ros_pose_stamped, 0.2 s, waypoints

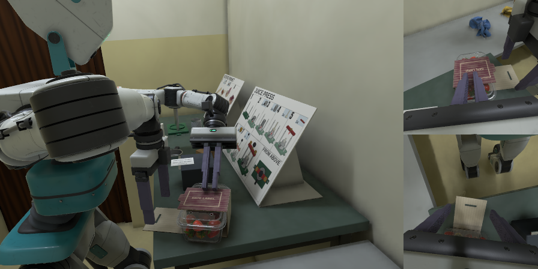R 286 -166 45, 0 0 -100, 30 95 0, 108. L 424 -175 89, -23 -74 -64, -96 30 0, 14. Base. Camera 356 -748 424, 9 94 -32, 99 -12 -6
right_pose: {position: {x: 0.2858, y: -0.1663, z: 0.0451}, orientation: {x: -0.152, y: -0.988, z: 0.000, w: 0.000}}
right_gripper: {position: 0.1076}
left_pose: {position: {x: 0.4236, y: -0.1748, z: 0.0890}, orientation: {x: 0.536, y: -0.728, z: 0.255, w: 0.342}}
left_gripper: {position: 0.0141}
base: {forward: 0.0000, left: 0.0000, turn_left: 0.000}

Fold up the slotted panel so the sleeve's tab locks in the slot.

right_pose: {position: {x: 0.2846, y: -0.1655, z: 0.0281}, orientation: {x: -0.152, y: -0.988, z: -0.001, w: -0.003}}
left_pose: {position: {x: 0.4235, y: -0.1745, z: 0.0853}, orientation: {x: 0.536, y: -0.731, z: 0.248, w: 0.340}}
base: {forward: -0.0007, left: 0.0000, turn_left: 0.000}
